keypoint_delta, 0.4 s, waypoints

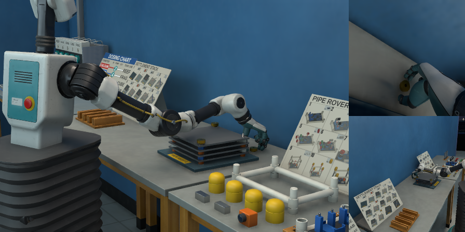R 321 600 2053, 0 100 0, 92 0 40, 49, tips 15 15 124, 24 79 126, 6 79 125, -10 40 66, -22 39 59. Base. Camera 615, 0 22 98, 100 0 0

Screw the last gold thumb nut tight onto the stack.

R500500500514500506487500494t500508500i500490500m500491501r500500499l500501499 B500500500
